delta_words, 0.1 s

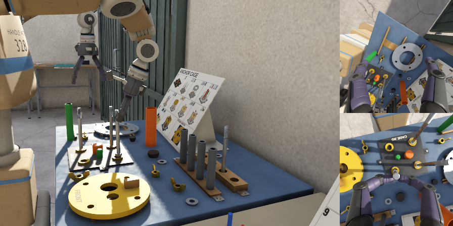R -154 234 820, -37 93 -2, -11 -2 99, 5, tips 0 -12 130, 0 10 131. L -330 146 1129, 0 100 0, 61 0 79, 126, tips 0 75 146, 0 -74 147. Base. Camera 367, 1 24 97, 100 -3 0

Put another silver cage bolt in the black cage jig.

R down 1 near 1 ccw 1 close 5t500510494i500485490 L right 0 B500500500
